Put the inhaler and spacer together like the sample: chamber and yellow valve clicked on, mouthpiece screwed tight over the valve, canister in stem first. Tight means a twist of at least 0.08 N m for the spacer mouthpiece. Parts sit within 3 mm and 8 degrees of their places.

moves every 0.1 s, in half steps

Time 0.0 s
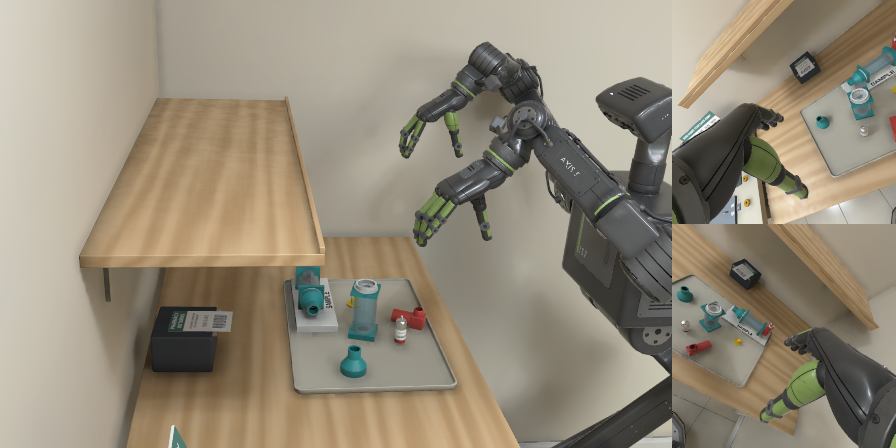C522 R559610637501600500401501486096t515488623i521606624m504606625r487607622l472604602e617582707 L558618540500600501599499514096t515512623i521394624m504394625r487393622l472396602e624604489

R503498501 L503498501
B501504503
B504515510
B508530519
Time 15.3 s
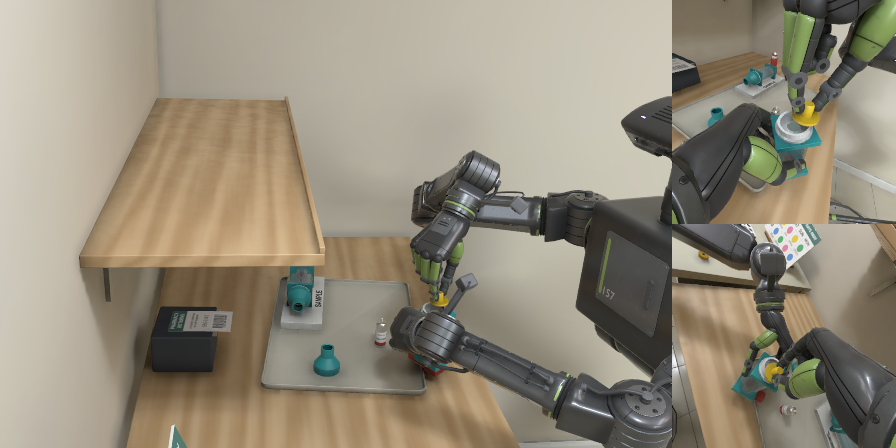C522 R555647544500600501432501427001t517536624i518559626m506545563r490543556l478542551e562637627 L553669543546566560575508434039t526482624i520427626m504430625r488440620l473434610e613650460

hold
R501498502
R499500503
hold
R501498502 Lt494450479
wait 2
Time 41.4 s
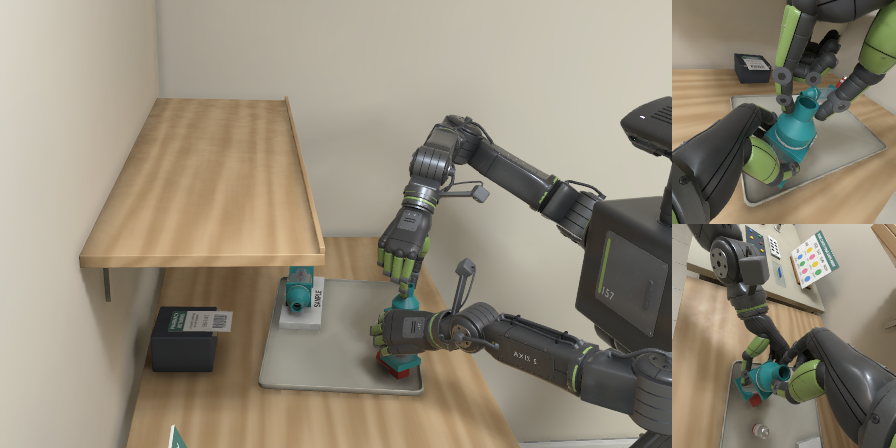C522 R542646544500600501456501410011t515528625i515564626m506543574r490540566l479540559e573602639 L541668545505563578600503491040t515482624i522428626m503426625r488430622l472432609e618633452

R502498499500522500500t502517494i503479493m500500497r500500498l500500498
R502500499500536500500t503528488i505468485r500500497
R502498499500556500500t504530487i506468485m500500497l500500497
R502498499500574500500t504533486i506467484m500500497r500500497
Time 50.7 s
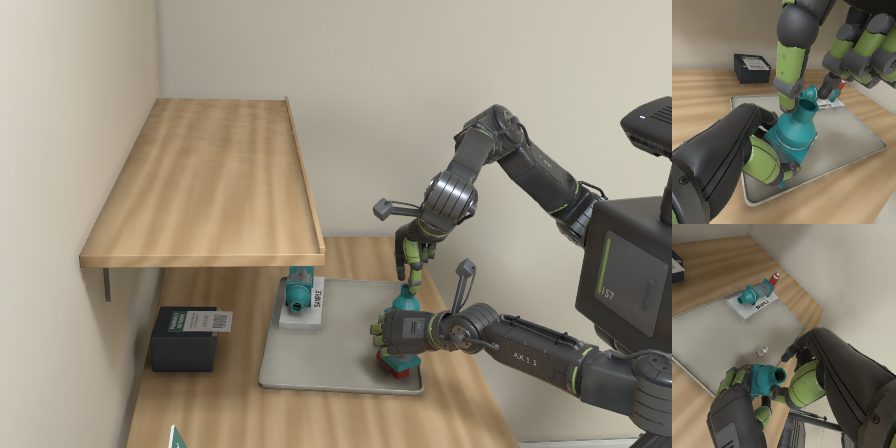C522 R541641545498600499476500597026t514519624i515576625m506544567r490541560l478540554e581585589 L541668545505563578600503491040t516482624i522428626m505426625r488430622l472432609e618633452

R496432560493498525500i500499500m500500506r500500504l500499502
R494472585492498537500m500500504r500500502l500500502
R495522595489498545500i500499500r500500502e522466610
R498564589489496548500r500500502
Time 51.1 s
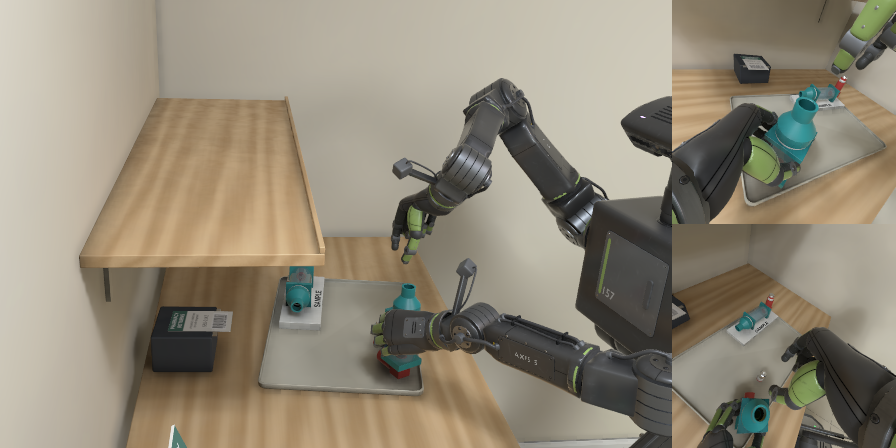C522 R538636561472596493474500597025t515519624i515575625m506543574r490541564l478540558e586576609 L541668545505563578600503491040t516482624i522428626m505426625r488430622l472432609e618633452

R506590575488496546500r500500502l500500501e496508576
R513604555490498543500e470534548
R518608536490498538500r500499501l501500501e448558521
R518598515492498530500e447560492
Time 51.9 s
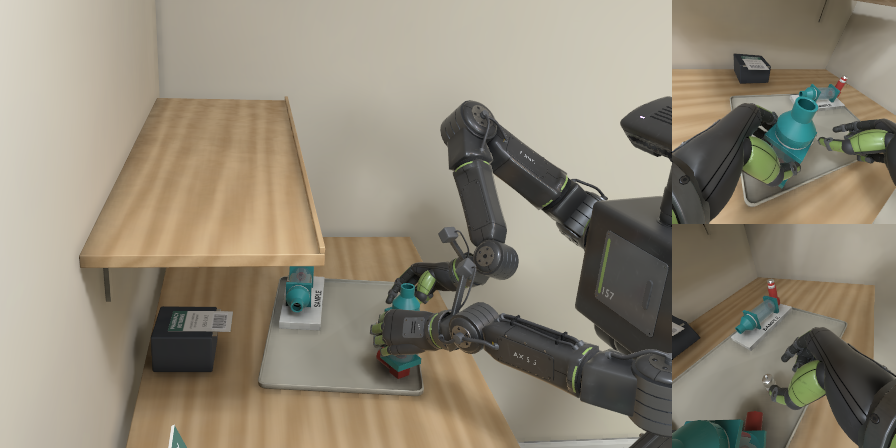C522 R540671572435573480471500596025t515519624i515574625m506543574r490540566l479539560e573590613 L541668545505563578600503491040t517482624i522428626m505426625r488430622l472432609e618634452

hold
hold
hold
hold
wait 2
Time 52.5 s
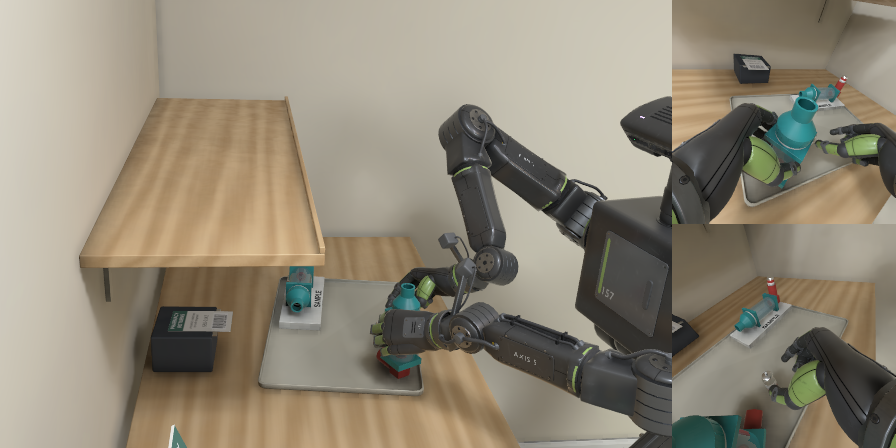C522 R540673572435573481471500596025t515519624i515574625m506543574r490540566l478539560e573591612 L541668545505563578600503491040t517482624i522428626m505426625r488430622l472432609e618634452

R502496499
hold
hold
hold
R494514497t500505500i500495500
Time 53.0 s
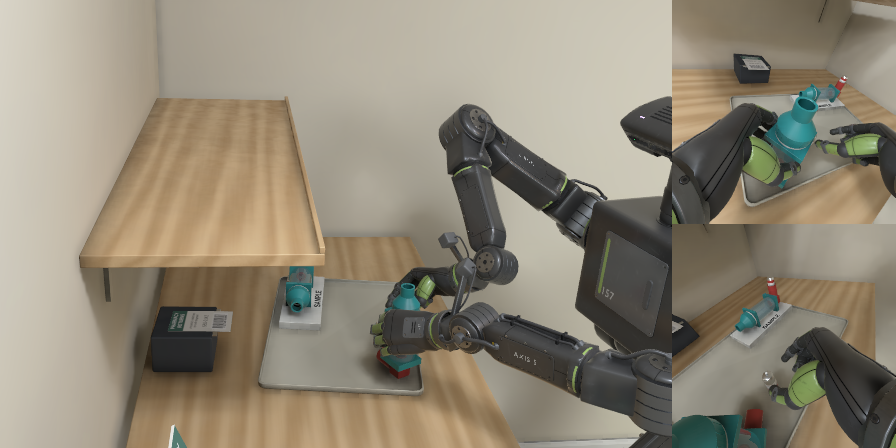C522 R540672572435573481471500596025t515519624i515574625m506543574r490540566l478539560e573591612 L541668545505563578600503491040t517482624i522428626m505426625r488430622l472432609e618634452

R484530493501500502500
R479536491i500495500e477538488
R477534492t500504500i500495500e475546501
R481526495i500495500e480536502
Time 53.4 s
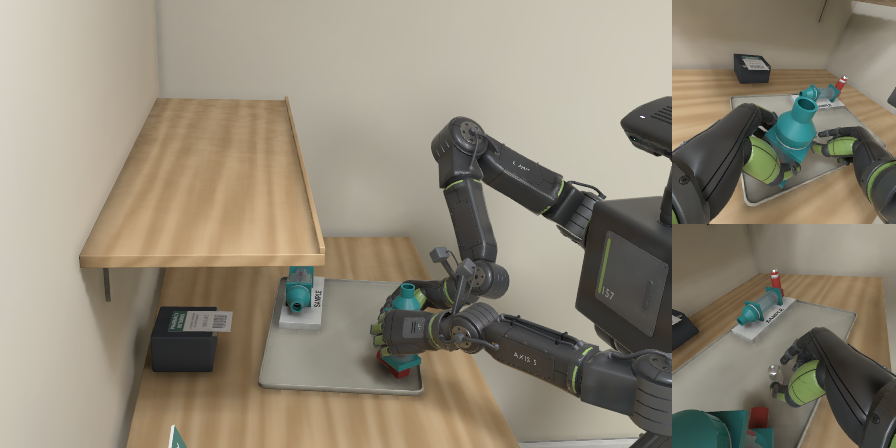C522 R536679570434573481471499596018t515524624i515570625m506543574r490540566l478539560e568598610 L541668545505563578600503491040t517482624i522428626m505426625r488430622l472432609e618634452

R487516498t500503500i500495500
R495506499t500504500i500495500
Ri500495500
Rt500504500i500495500
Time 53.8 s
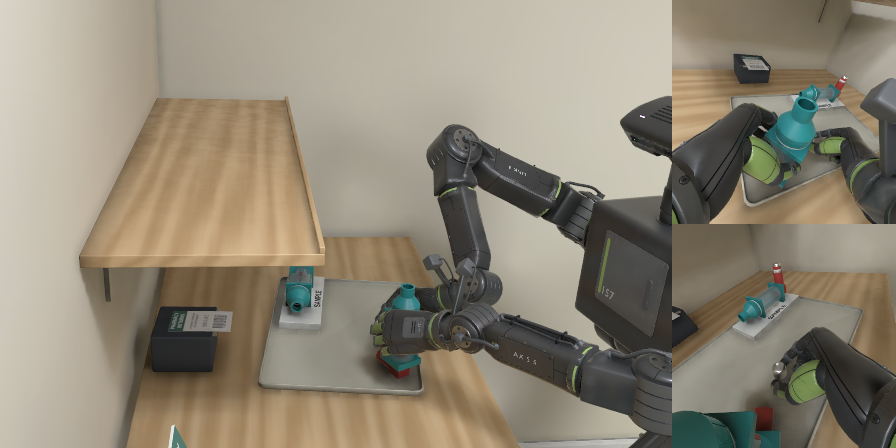C522 R534682570434573481471499596011t515527624i515564626m506543574r490540566l478539560e567601610 L541668545505563578600503491040t517482624i522428626m505426625r488430622l472432609e618633452

Rt500504500i500494500
R501496502502498499500t500508498i501491497m500500499r500500499l500500499
R496492514503494489500t502518494i503482493m500500497r500500497l501500497e501502534
R491490528507490475500t503526491i505476489e501508573
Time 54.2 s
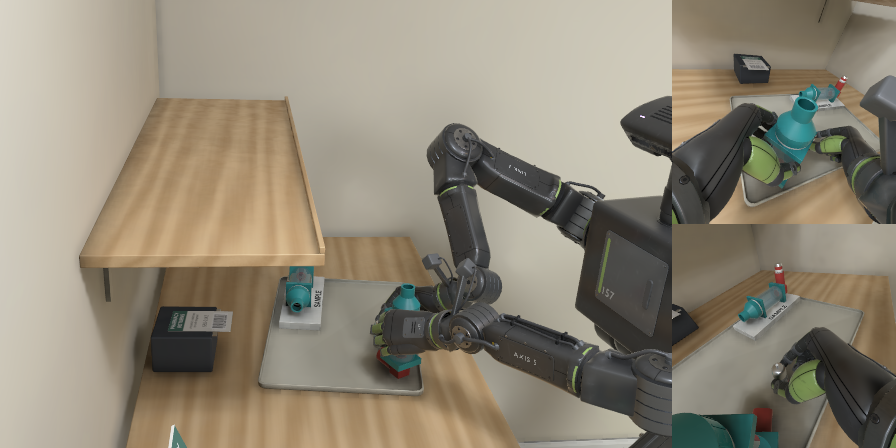C522 R534682570435574481470498595009t515529625i515561626m506543574r490540566l478539559e567601613 L541668545505563578600503491040t517482624i522428626m505426625r488430622l472432609e618633452

R484490544513482462500t503525491m500500497r500500497l501501497e505518596
R479494551518478455500t503526491i505476490m500500497r500500497l501501497e508526602
R478498554522476450500m500500497e510528585
R479502551525474448500m500500497r500500497l500500498e511512554
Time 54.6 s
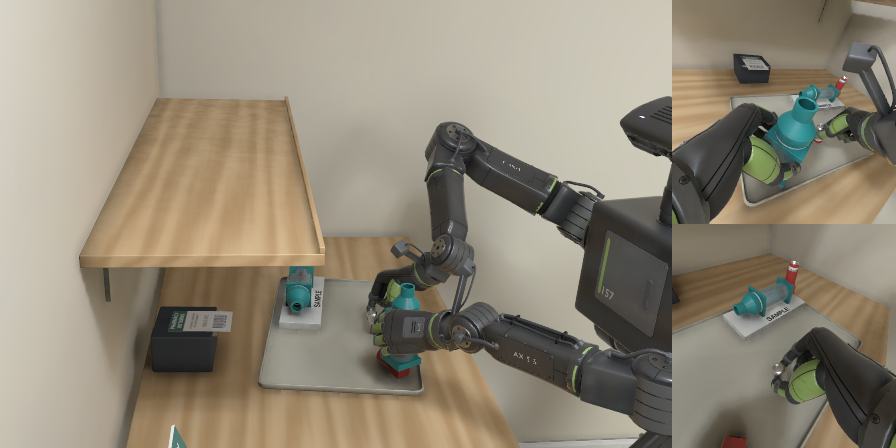C522 R530682581466593484456499590007t515530624i515560625m506544569r490540561l479540555e569605633 L541668546505563578600503491040t517482624i522428626m505426625r488430622l472432609e618633452

R480502549529472451500m500500497r500500497l500500498
R480502546532472451500
R481504543535472452500m500500497r500501497l500501498
R484506540537472453500
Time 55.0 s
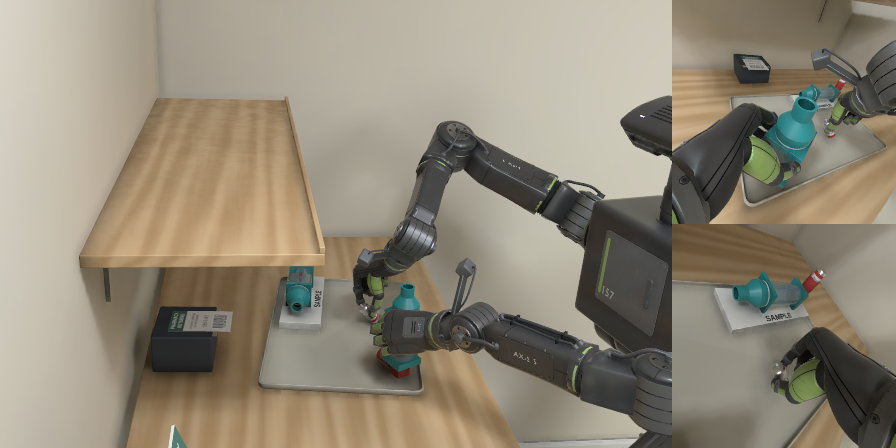C522 R527683591500600500441500580007t515530624i515560625m506544567r490540559l479540553e569606635 L541668546505563578600503491040t517482624i522428626m505426625r488430622l472432609e618633452

R484506537538472457500m500500497
R487506533538474462500m500501498r500501499l500501499 Lt503450478m499520492r501506499
R491506528536478467500
R494506522534480471500
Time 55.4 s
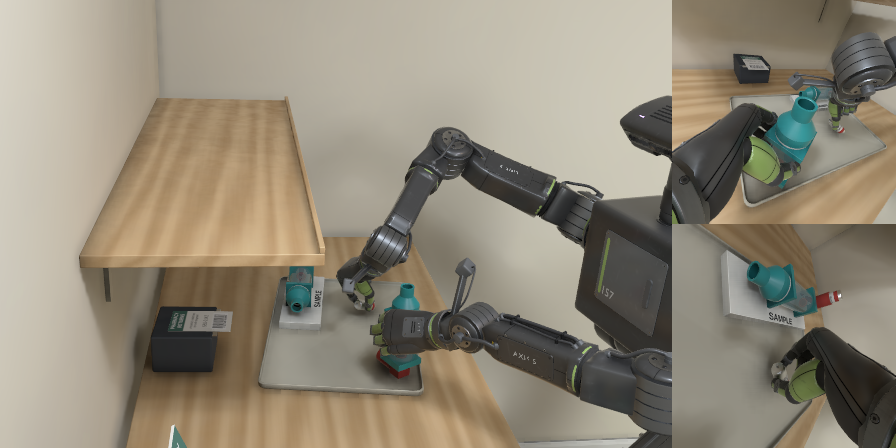C522 R524684601529590533425500566008t515530624i515560625m507545564r490541557l478541551e566607627 L541668546505563578600503491040t516482624i522428626m503427625r488430622l472432609e618633452

R496506516530482476500t502526490m500500499r499501499
R496508514527484479500
R497508511523486484500
R500510507519488489500
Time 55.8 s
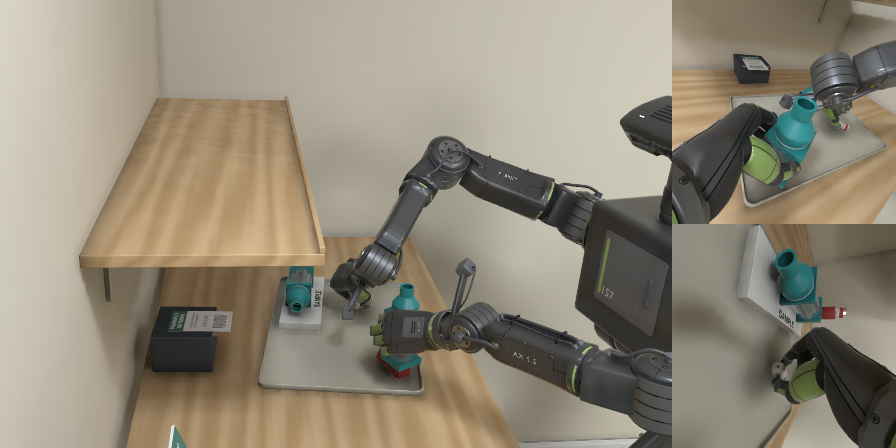C522 R523686605537575554417500556007t515530624i515560625m507545563r490542556l478541551e564610619 L541668546505563578600503491040t517482624i522428626m503427625r488430622l472432609e618633452

R501512506512492493500
R502512503509496495500
R501506502
hold
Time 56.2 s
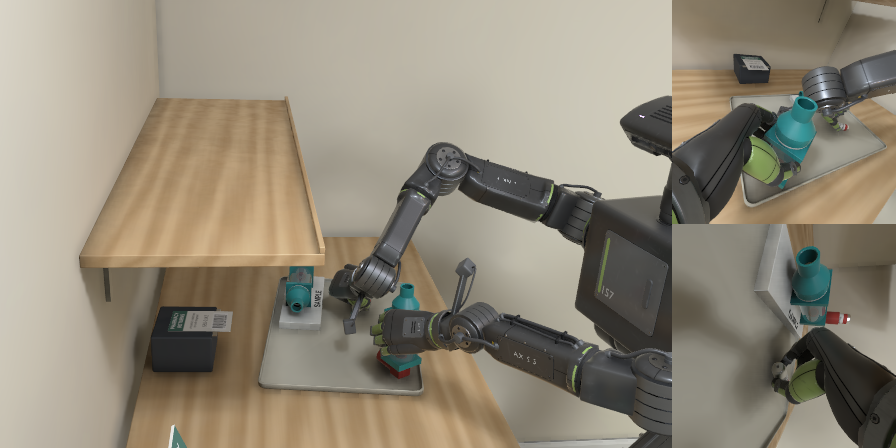C522 R523688606538569561415500553007t515530624i515561625m507545563r490542556l478541551e563612617 L541668546505563578600503491040t517482624i522428626m503427625r488430622l472432609e618633452

hold
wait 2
R502498499497500502500t501513497i502487496
R503496501495500503500t501500500i500499500
Rt500498500i500502500 Lt502450478r501506498
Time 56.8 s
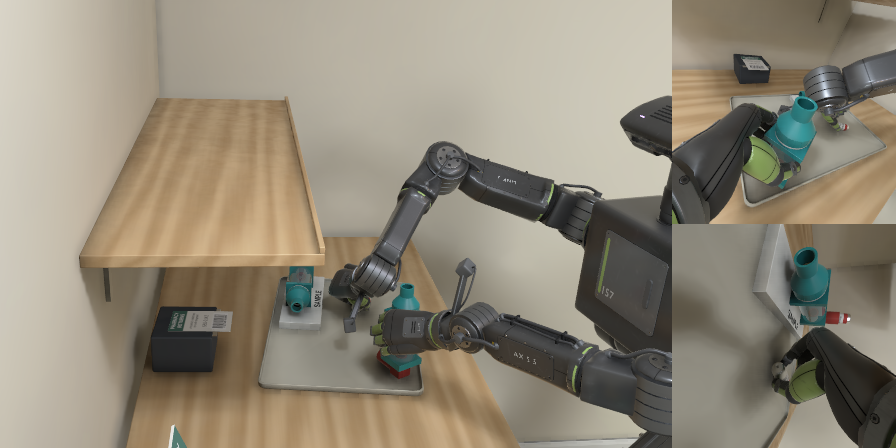C522 R523688606538571560415500553008t514530624i515561626m507545563r490542556l478541551e563612618 L541668545505563578600503491040t517482624i522428626m503427625r488430622l472432609e618633452

R501498502t500496500i499504500
Rt500491499i500511499m500500502r500499502l500499502
R503498501498500501500t501490500i500511500m500497504r501497503l500499504
R505494504489500509500t500495500i500507500m500499507r500499506l500499503
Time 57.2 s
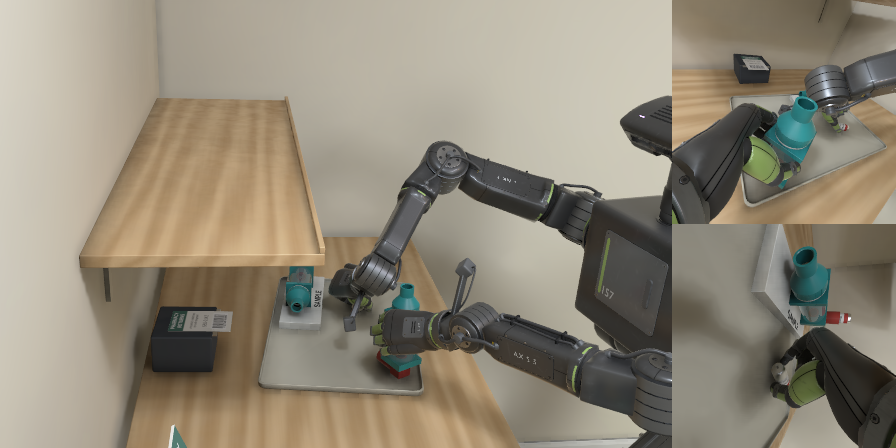C522 R523688606537572559415500553021t515521624i515571625m507544564r490541558l478541553e563612618 L541668546505563578600503491040t516482624i522428626m503427625r488430621l472432609e618633452

R508492509475500517500m500501507r500499504l501499505e512496565
R512490514463500524500t500502500m500500506r500500503e522500598
R515490517454500529500m500500505r500500502l501499504e533514620
R513490518449500532500m500500502r500500502e545518626
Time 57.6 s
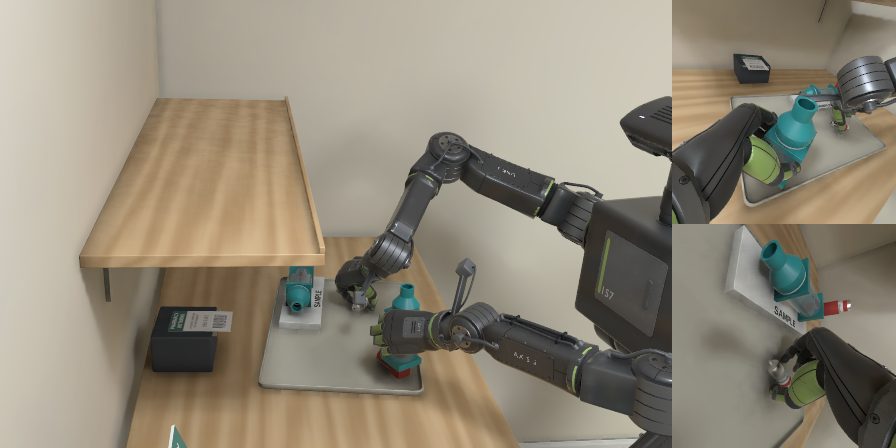C522 R524688608524589539415500553022t515521624i515573626m507543572r490540562l479539558e568612637 L541668546505563578600503491040t516482624i522428626m503427625r488430621l472432609e618633452

R514494520447500533500m500501502r500500502e555538627
R516494519447500533500r500500502l500500501e565546620
R516496519449500532500r500500502
R513498515454500529500 Lt501450478m502519492r500505499
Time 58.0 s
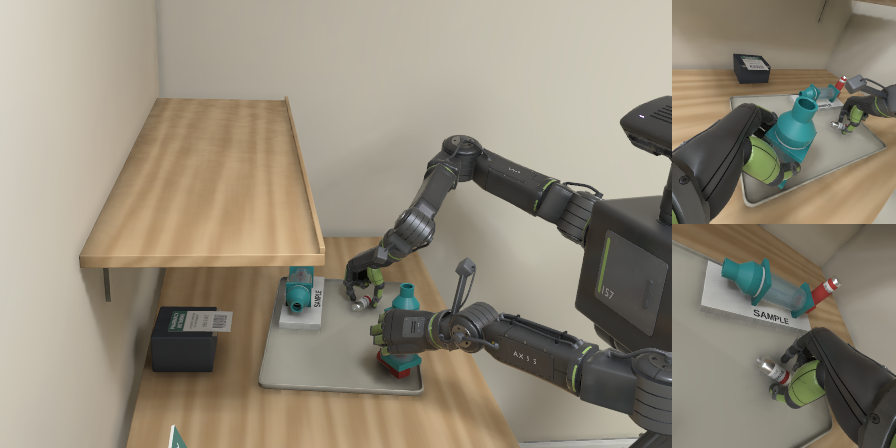C522 R526687610504600506415500553022t515521624i515573626m507544574r490540565l479539559e582620663 L541668546505563578600503491040t516482624i522428626m503427625r488430621l472432609e618633452

R512500514463502524500
R509500511472502519500
R506500506479500515500
R504498502
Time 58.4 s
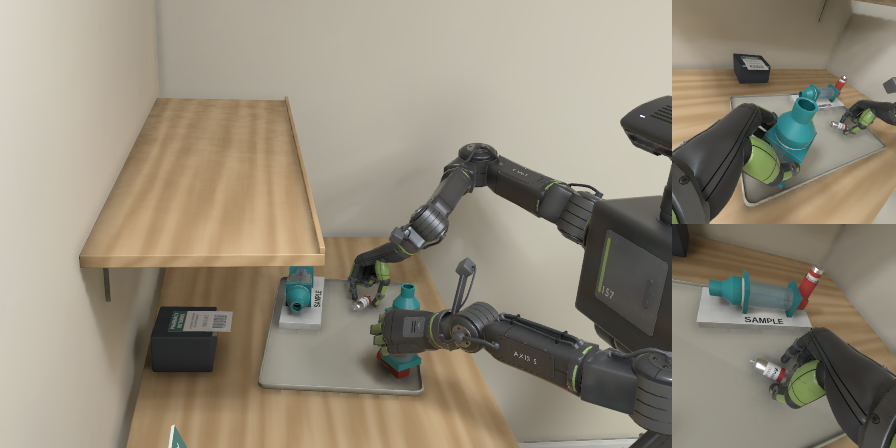C522 R527688612486597478416500554022t515521624i515573626m507544574r490540566l479539560e593627675 L541668546505563578600503491040t515482624i522428626m504426625r488430622l472432609e618634452

R503498501497500502500
hold
hold
hold
R504498500498500501500t500505500i500493500
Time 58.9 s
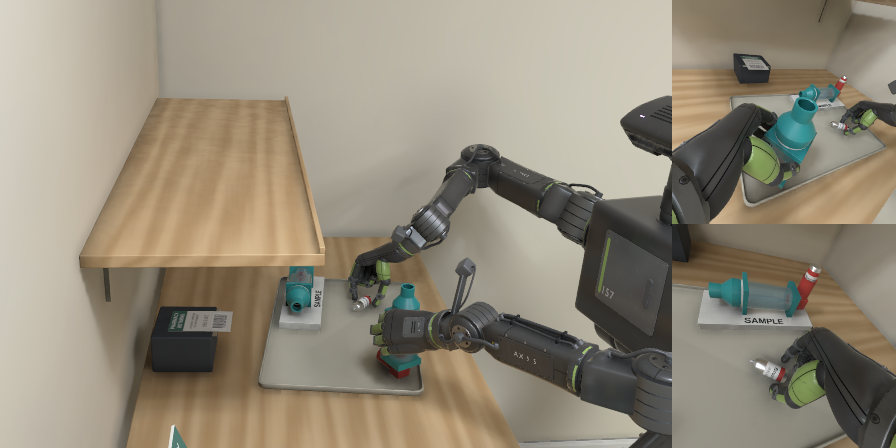C522 R527688612485596476416500553022t515521624i515573626m507544574r490540566l479539560e594628675 L541668546505563578600503491040t515482624i522428626m504426625r488430622l472432609e618634452

R506498499t500511500i500488500
R506498499500500500500t500509500i500491500
R503498494503496498500t501507499i501493498m500500499l500500499
R501496469503480498500t502515496i503485495m500500497r500501498l500500497
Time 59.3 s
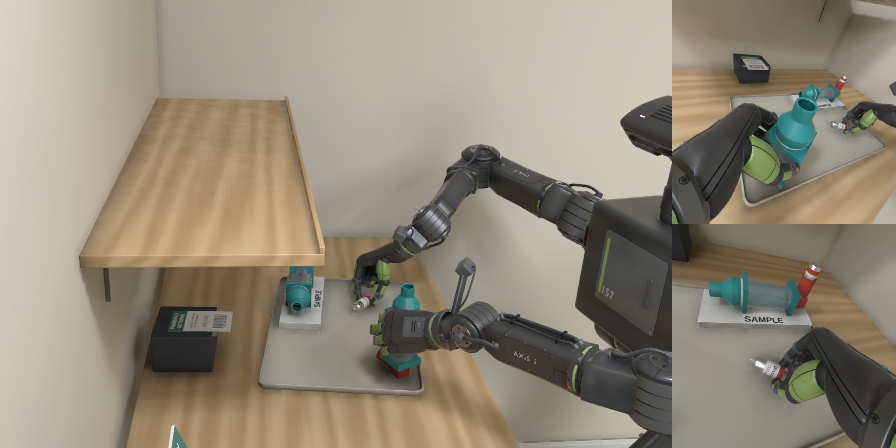C522 R528688612486596476415500553009t515530624i515564626m507544574r490540566l479539559e594628676 L541668546505563578600503491040t515482624i522428626m504426625r488430622l472432609e618633452

R498494441503460501500t502523492i504476491r500500497l501500497
R496496414501438502500t502524491i504476491m500500497
R494498397500420500500t502524491m500500497r500500497l501501498
R491496392500414500500m500500497r500500497l501501498e461480465
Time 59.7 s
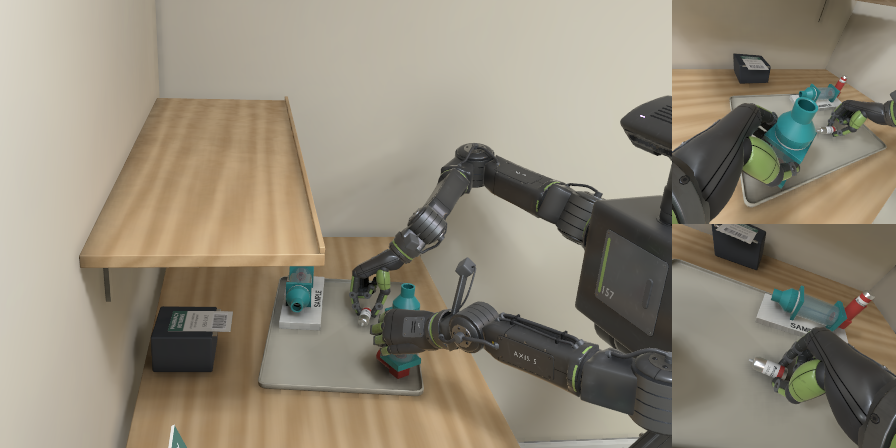C522 R527688595497596474401500512007t515531624i517562625m507544570r490540563l479539556e589626671 L541668546505563578600503491040t515482624i522428626m504426625r488430622l472432609e618633452

R488492396500414500500i503476490m500500497l500500498e456472456
R489490409500422500500m500500497r500500497l500500498e455476450
R491490424498434501500e461480453
R494488439497448502500t504523491m500500497r500501497l500501498e467490459
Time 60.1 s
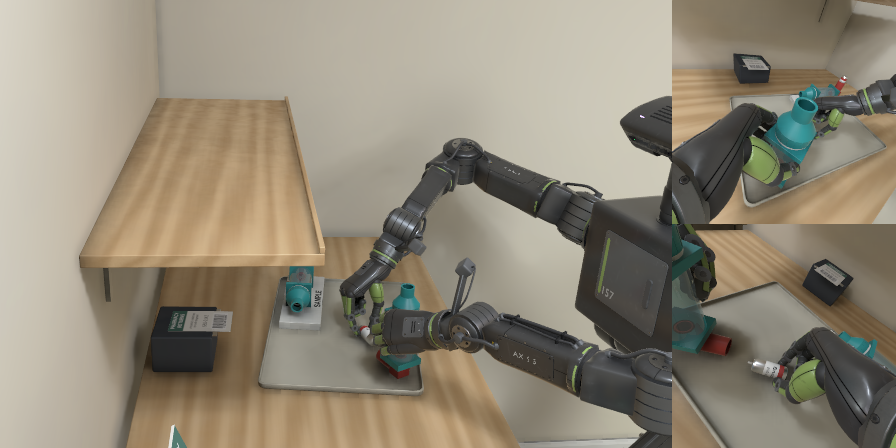C522 R525687576513596477410501457006t514532624i517562625m507544567r490540559l479540554e580621661 L541668546505563578600503491040t515482624i522428626m504426625r488430622l472432609e618633452

R497490455499464503500
R500494477501482502500t505523491m500500497r500501498l500501498
R502496492500494500500
R503498498
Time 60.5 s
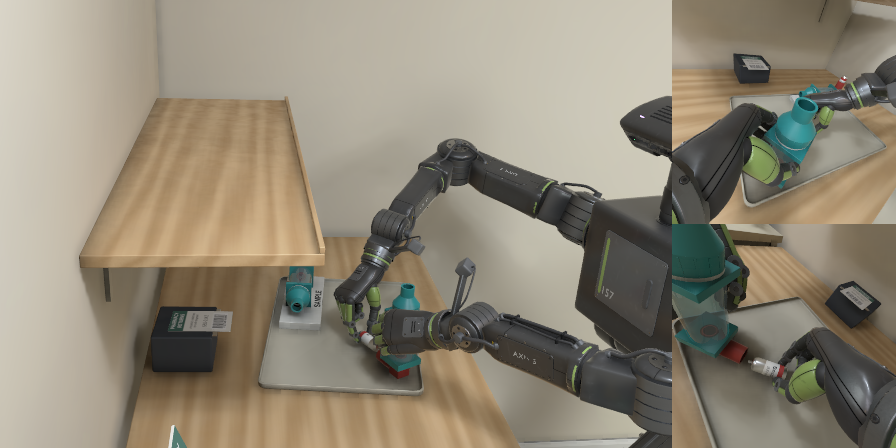C522 R525686570516597479419501442006t515532624i517562625m507544564r490541557l478541552e576620657 L541668546505563578600503491040t515482624i522428626m504426625r488430622l472432609e618633452

Rm500501499r499501499l500501499
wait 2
Rr500502499
R504500500
hold
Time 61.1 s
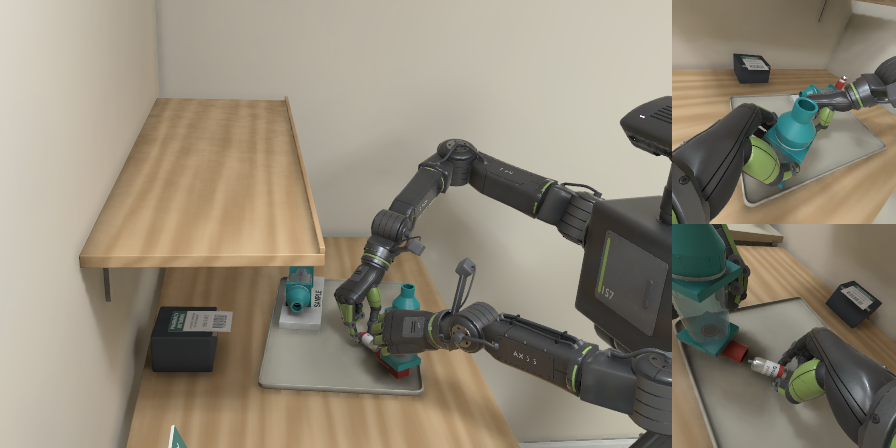C522 R525686570516596479418501442007t515532624i517562625m507545563r490543556l478542551e576621657 L541668546505563578600503491040t515482624i522428626m504426625r488430622l472432609e618633452

hold
hold
R502498496498510501500
R504498491497518499500
R509498483499514498500
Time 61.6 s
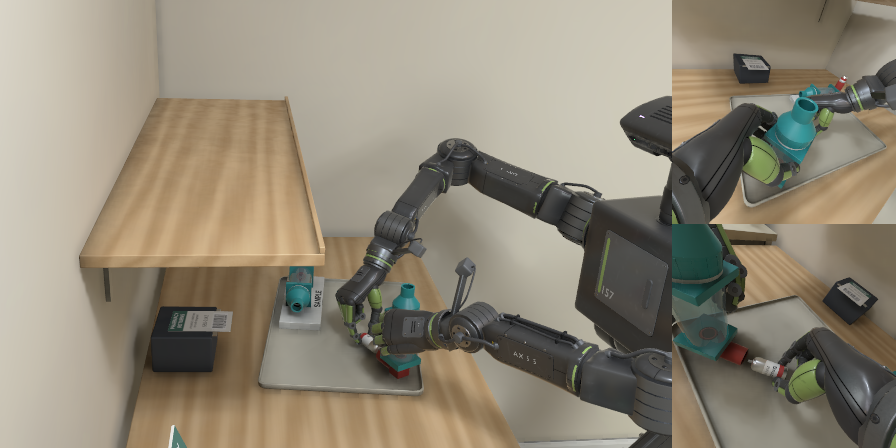C522 R525687569515596477416500446007t515532624i517562625m507545563r490543556l478542551e576620657 L541668546505563578600503491040t515482624i522428626m504426625r488430622l472432609e618633452

R516498477t505524491
R521498472
R521498472
R521498472
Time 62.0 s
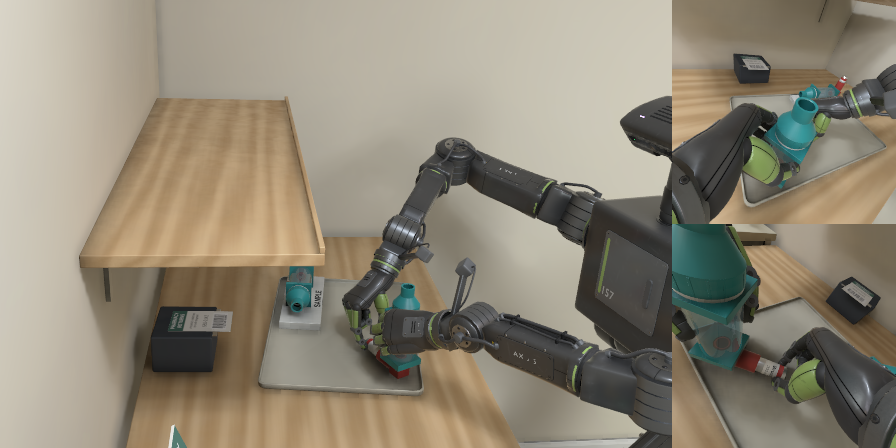C522 R529687564514596477414501450007t516531624i517562625m507545563r490543556l478542551e575619654 L541668546505563578600503491040t515482624i522428626m504426625r488430622l472432609e618633452

R519498473
R519498477
R515498482
R508498491
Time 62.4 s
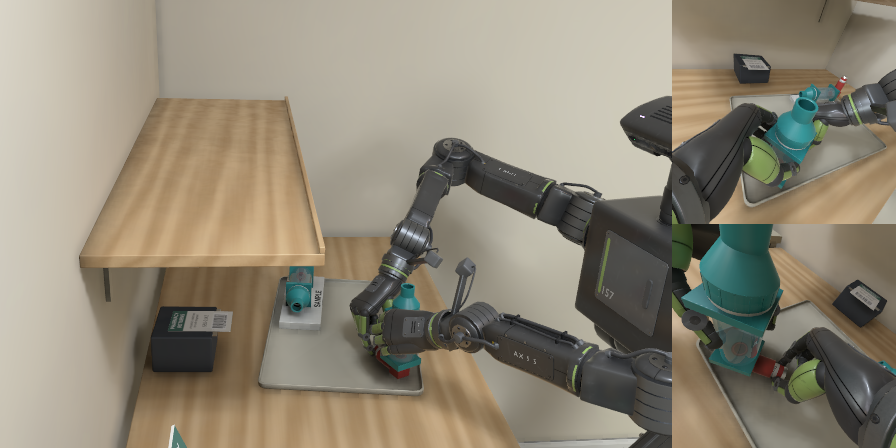C522 R532687559514596477414501450007t516532624i517562625m507545563r490543556l478542551e573619652 L541668546505563578600503491040t515482624i522428626m504427624r488430622l472432609e618633452

hold
Lt503450478i498527491m501519493r501506499
hold
Rt504518494i502482493 Lt502460486i498521494m500515495r501504499
R503496498497500499500t501506498i500494498 L503498501500496500500t500486498i500507499m500505499r500501500
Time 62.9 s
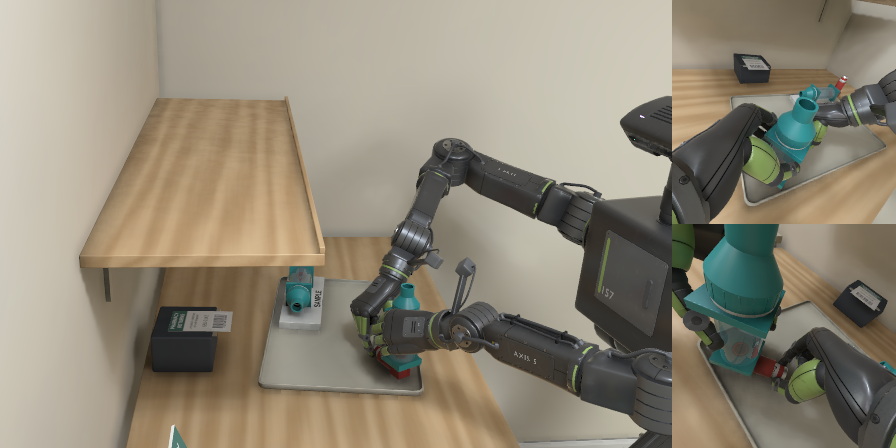C522 R532687559514596476414501450007t516531624i517562625m507545563r490543556l478542551e573619651 L541668545505563578600503491040t516483624i520428625m504427624r488430622l472432609e618633452

R502498499496500498500t500499500i500501500 L501498502500494500500t500501500i501499500m500499500r500499500l500499500
Rt500497500i500503500 Lt500503500i502497500m500497500r500496500l500496500
Rt501495500i501504500 Lt500504499i501495500m500495500r500494500l500494500
Rt501486500i500513500m500499505r500498504l500498504 Lt500514499i500483500m500482500r500483500l499480500
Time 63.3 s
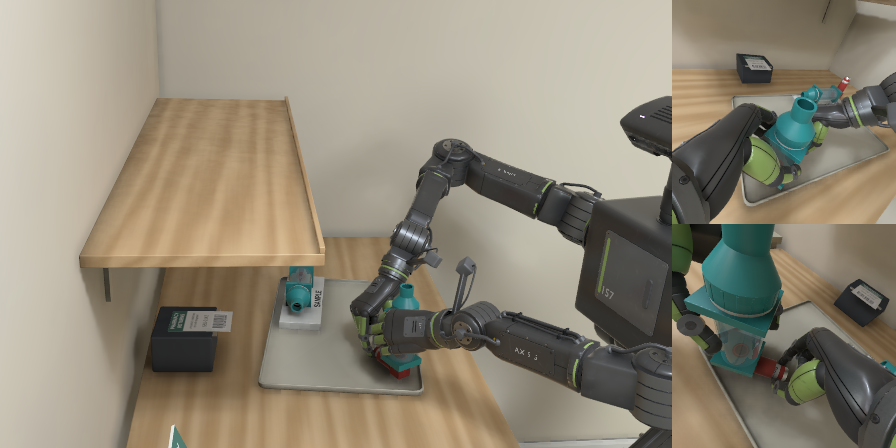C522 R532687559516596475414501450013t516528624i517566626m507545563r490543556l478542551e573619652 L541668546503563578600503493049t516487624i522424626m504423625r488425622l472427609e617632452

Rt500488501i499512500m500499506l500499503 Lt500524499i500474500m500473501r500478501l500472496
Ri498508500m500500506r500498507l501498506 Lt500520500m500478500r500478500l499476495
R499494503t499498500m499500506l500500503e502490499 L503498494t499510500i500488499m500490500r500485499l501488495
R491482517t499500500m499500505r500500504l500500503 L501496469
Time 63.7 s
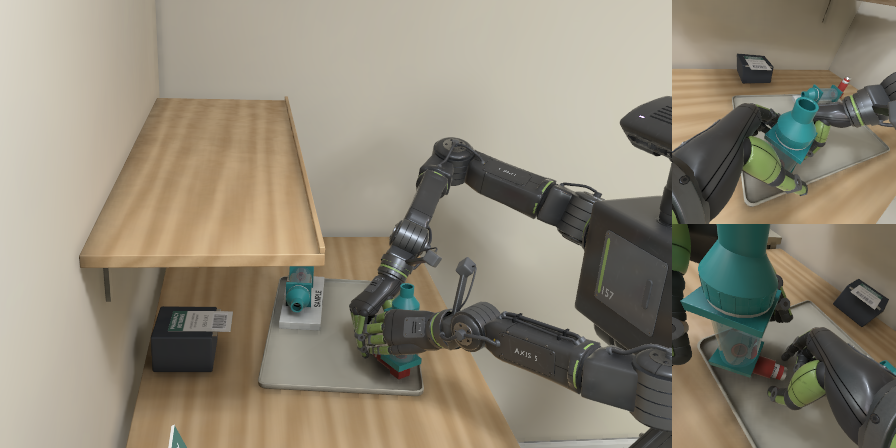C522 R532687559516596475414501450029t516517625i516577626m507544570r490541562l478540556e573619652 L541668545503563578600503493094t515509624i522400626m504399625r488402622l471401605e618632452

R484470532501500502500m500499504r500500502l500500502 L497494439501500497500t500498500i499500500
R479458540r500500502 L494486418
R479450540502500503500m500500501 L494480413501502497500
R485454530m500500501r500500502l501500501 L496476429499504498500
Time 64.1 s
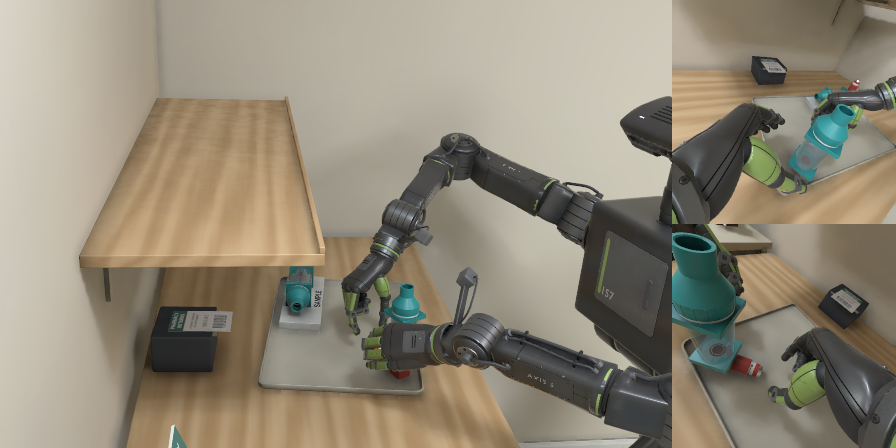C522 R527679567514596476413500450028t515517624i515576626m506543573r490541565l478540558e577617657 L539666530505563578600501493092t515507624i521400626m504399625r488399621l472400604e624637446

R490464519503500501500r500499501 L499478450499504498500
R496480509 L499484475
Rl500499501
L503498501
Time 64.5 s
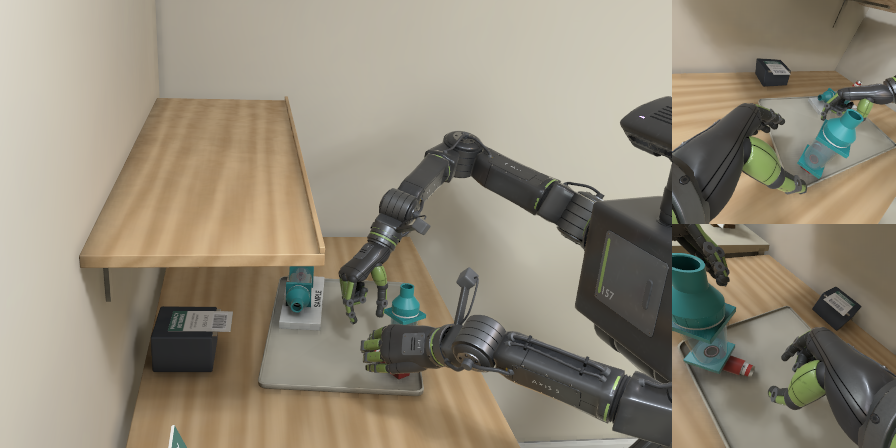C522 R526674569514596477414500450028t515517624i515576626m506544574r490540566l479539559e579616659 L538663523506563577600500492092t515507624i521400626m504399625r488399621l472400604e626638445

hold
hold
hold
L502498499
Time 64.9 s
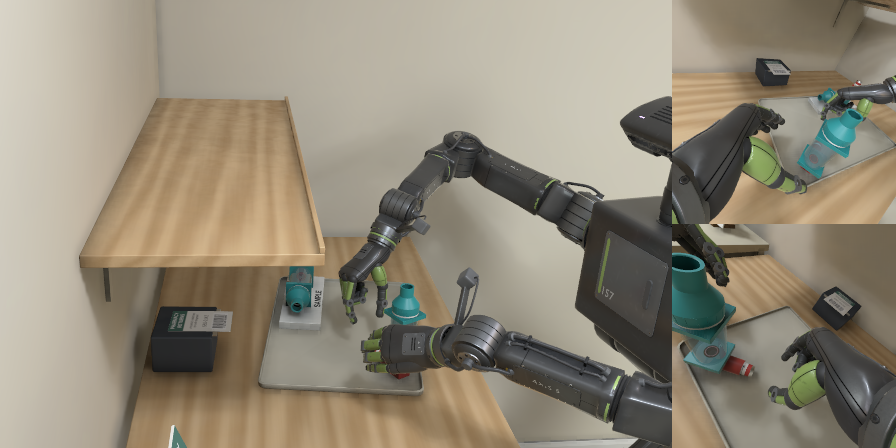C522 R526674569514596477413500450028t515517624i515576626m506544574r490540566l478539559e579616658 L539663523506563577600500492092t515507624i521400626m504399625r488399621l472400604e626638445

hold
hold
hold
hold
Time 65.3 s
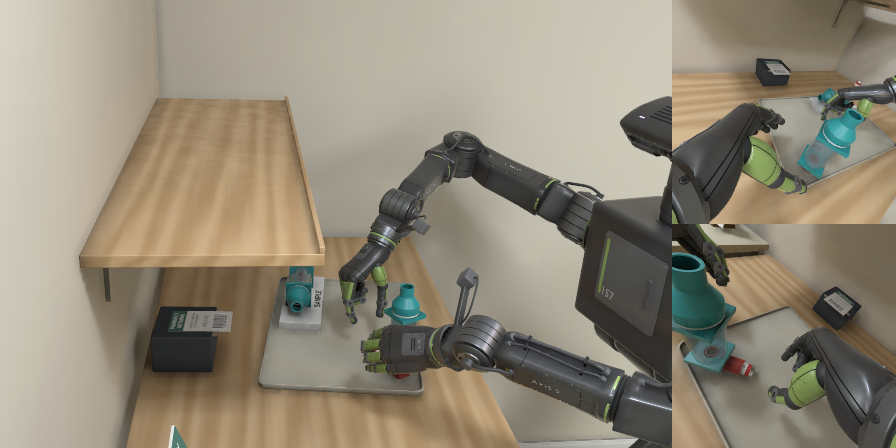C522 R526674569514596477413500450028t515517624i515576626m506544574r490540566l478539559e579616658 L538663523506563577600500492092t515507624i521400626m504399625r488399621l472400604e626638445

done
